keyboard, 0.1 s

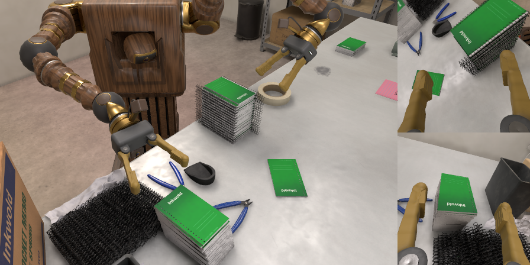R -74 472 445, 61 21 -76, -78 0 -62, 100. L 200 440 766, -67 65 -36, -37 13 92, 100. Camera 1367, 0 64 77, 100 0 0

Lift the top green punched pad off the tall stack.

R> d5 f5 s6
